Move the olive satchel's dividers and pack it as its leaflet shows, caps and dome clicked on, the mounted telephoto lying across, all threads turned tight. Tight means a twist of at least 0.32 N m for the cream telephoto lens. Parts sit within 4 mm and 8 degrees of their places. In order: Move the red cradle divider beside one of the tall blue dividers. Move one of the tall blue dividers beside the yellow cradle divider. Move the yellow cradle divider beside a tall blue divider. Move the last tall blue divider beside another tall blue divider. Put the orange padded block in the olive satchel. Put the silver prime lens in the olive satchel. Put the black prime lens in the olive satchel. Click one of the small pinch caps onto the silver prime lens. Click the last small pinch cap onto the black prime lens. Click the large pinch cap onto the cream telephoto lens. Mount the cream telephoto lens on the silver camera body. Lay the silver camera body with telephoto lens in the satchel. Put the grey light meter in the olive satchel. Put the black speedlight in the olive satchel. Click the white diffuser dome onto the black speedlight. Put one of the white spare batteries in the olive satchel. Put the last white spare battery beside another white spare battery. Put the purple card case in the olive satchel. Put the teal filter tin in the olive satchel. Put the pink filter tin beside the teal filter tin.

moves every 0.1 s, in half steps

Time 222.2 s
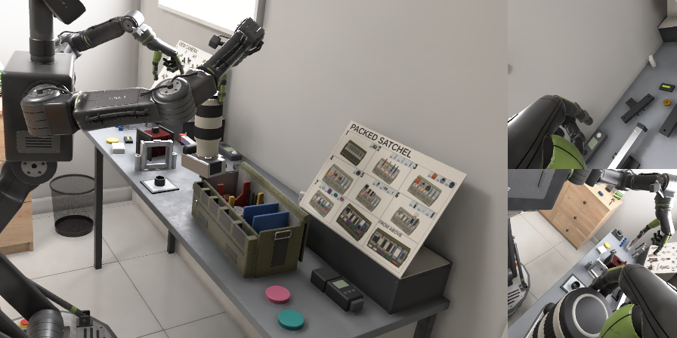C522 R484599619498600498430500571069t515505624i524590626m506589626r490543556l478542551e466587554 L441613721517598500402517489063t515503625i518404626m505445607r490460592l480464573e343603742

Lt500513498i504488498m499443529r496436543l493444542
Lm500462510r499446519l492439521
Lm500481500l496460500
Lr501487498l500484494
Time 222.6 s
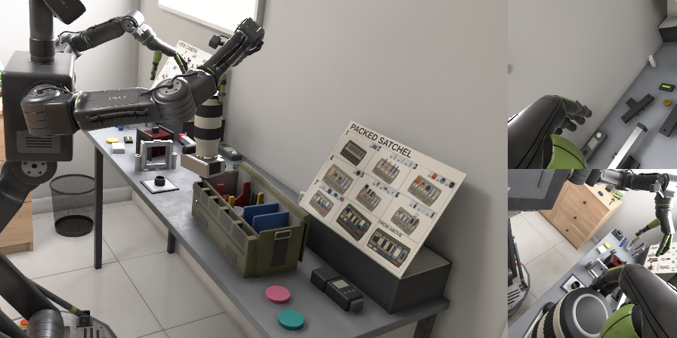C522 R484599619498600498430500571069t515505624i524590626m506589626r490543556l478542551e466587554 L441613721517598500402517490096t515512623i521394624m504396625r487399623l472403606e343603742

Ll500492496
L499498494500500498500t500496501i500506501m500505500r500502499l500499500
R497492494500502500500 L502504478497504490500i500507501r500503499l500500501
R497492492500504498500 L506514456494510481500t500493501m500506500r500504500
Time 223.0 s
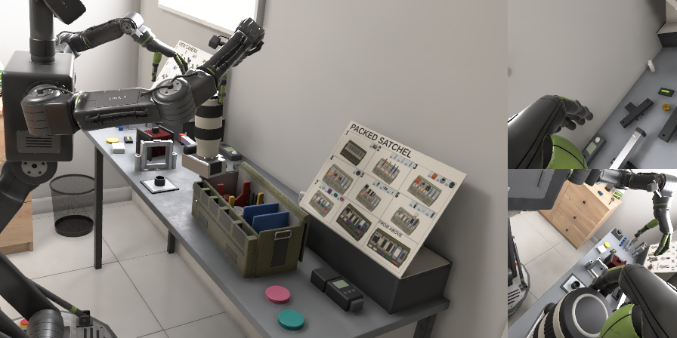C522 R485600619498600498431500572069t515505624i524590626m506589626r490543556l478542551e466587554 L442614718522597498403522491094t515508624i521401625m504399625r488399622l472400605e342603742

R497492492 L507520442492514473500t500495501m500501500r500503500l500502501
R497490494 L509522437493514469500t500488502i500505501m500502500
Rt502539493i497479498m502482496 L512524435491516469500t500499500i501500500
L512526435491516469500
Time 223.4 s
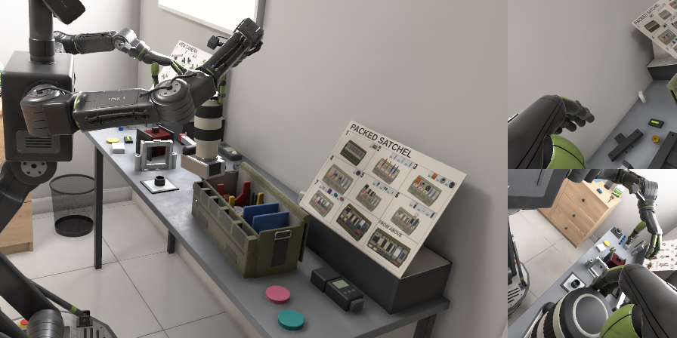C522 R485600618498600498431500573069t515504624i524590626m506588625r490543556l478542551e466588553 L446619704542590488409542500084t515501625i521403626m504401625r488401622l472402606e334603740

L511526437491516469500t500505499i500498500
L512524435491516469500
L509522441490514471500
L508518449492512475500
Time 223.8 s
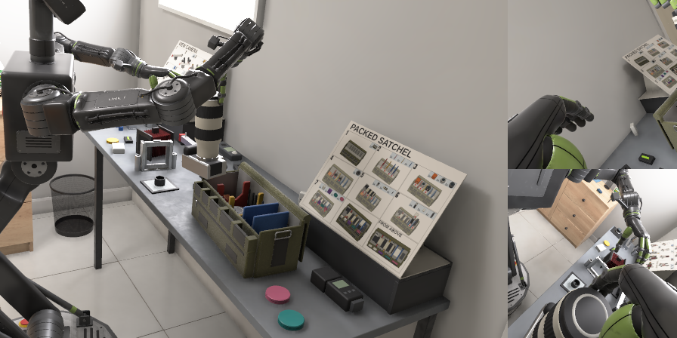C522 R485600618498600498431500573069t515504624i524590625m507588625r490543556l478542551e466588553 L449624691558578476421561506088t515505624i521402626m504401625r488401622l472402606e332603739

L508516456494510479500
L507514460496510482500
L507514464495508484500
L505514464495508484500
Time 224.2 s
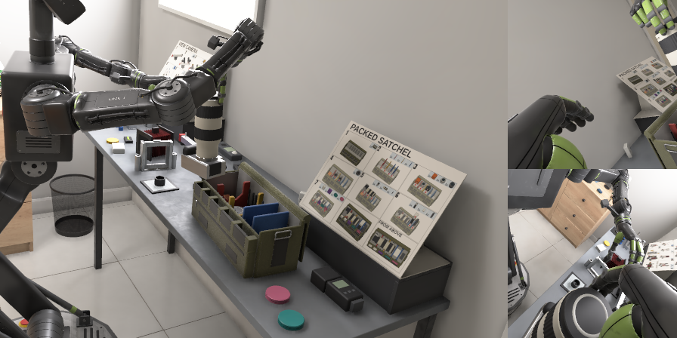C522 R485600618498600498431500573069t515504624i524590625m507588625r490543556l478542551e466588553 L451628683566569469430571508088t515505624i521402626m504401625r488401622l472402606e337606740

L505512464495508484500
L507514462496508482500
L508516458496510480500
L508516455494512479500
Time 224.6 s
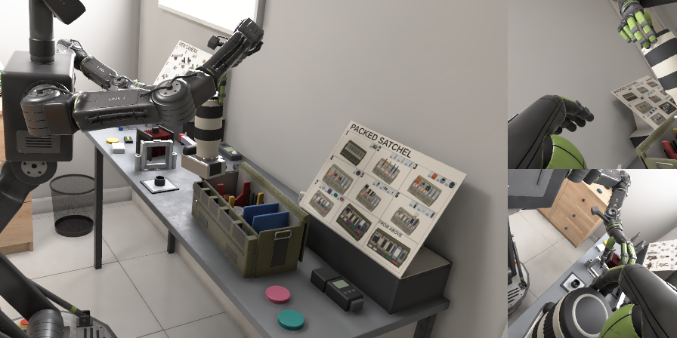C522 R485600618498600498431500573069t515504624i524590625m507588625r490543556l478542551e466588553 L453631674572558461441580510088t515505624i521402626m504401625r488401622l472402606e344608742

L510518449492512477500
L513524439492514471500
L514528433493516469500
L514528431491518467500
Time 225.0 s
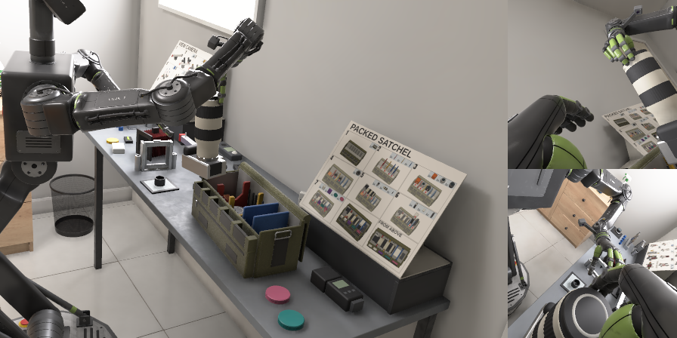C522 R485600618498600498431500573069t515504624i524590625m507588625r490543556l478542551e466588553 L456636661577539450459591509088t515505624i521402626m504401625r488401622l472402606e359616743

L516528431491518467500e594556482
L516528431491516469500
L516526431491516469500
L514528433491516469500e588552459
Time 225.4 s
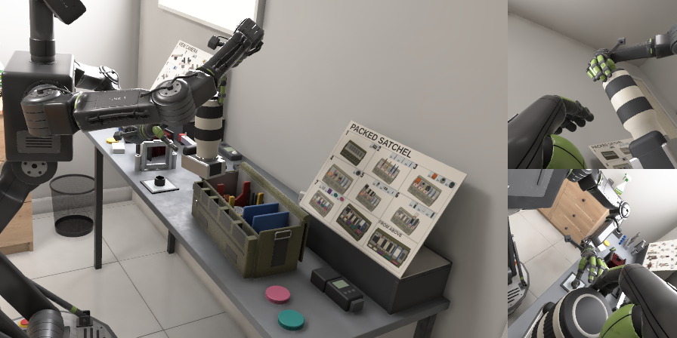C522 R485600618498600498431500573069t515504624i524590625m507588625r490543556l478542551e466588553 L460640649577519439480598505088t515505624i521402626m504401625r488401622l472402606e378629738

L514528433493516469500e586546453
L515524437492516471500
L510516457494510481500
hold
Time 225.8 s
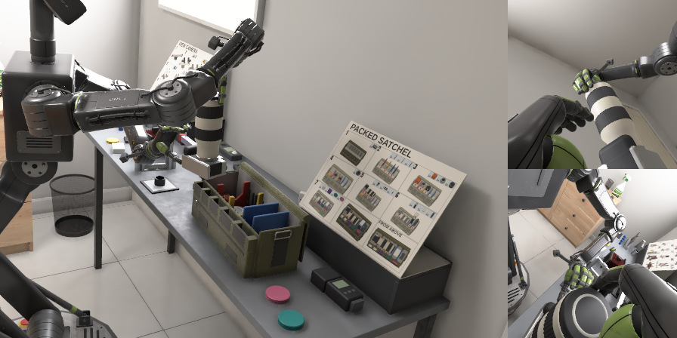C522 R485600618498600498431500573069t515504624i524590625m507588625r490543556l478542551e466588553 L463645635572500431500600500088t515505624i521402626m504401625r488401622l472402606e393638728

hold
L496496502
hold
hold
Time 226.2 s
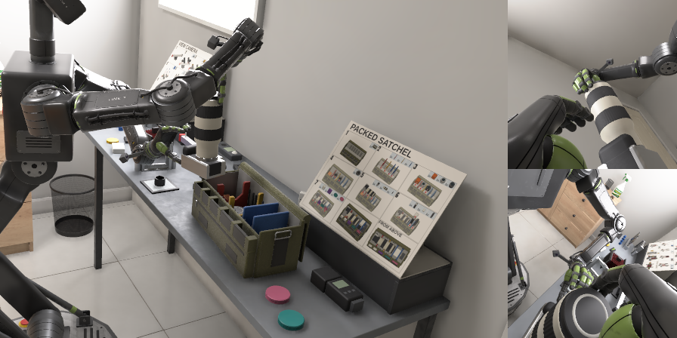C522 R485600618498600498431500573069t515504624i524590625m507588625r490543556l478542551e466588553 L462645636572500431500600500088t515505624i521402626m504401625r488401622l472402606e393638728

hold
R496492498 L496498498
hold
R496490500
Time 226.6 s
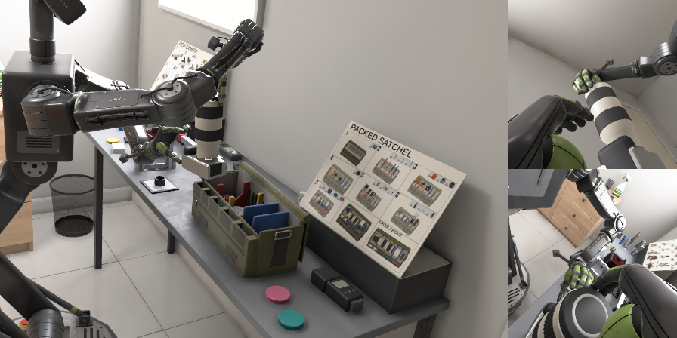C522 R485600618498600498431500573069t515504624i524590625m507588625r490543556l478542551e466588552 L462645636572500431500600500088t515505624i521402626m504401625r488401622l472402606e393638728

hold
hold
hold
L512506481499508494500
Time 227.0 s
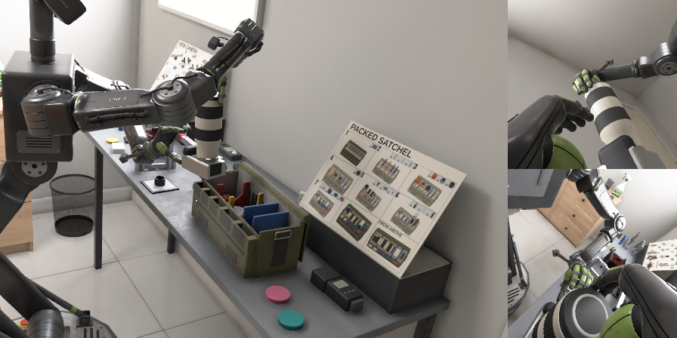C522 R485600618498600498431500573069t515504624i524590625m507588625r490543556l478542551e466588553 L463646635572500430500600500088t515505624i521402626m504401625r488401622l472402606e393638728

L525516462497512490500
L534516453495512492500
L534510455497508494500
Rt503539493m501483497 L530502458498504496500
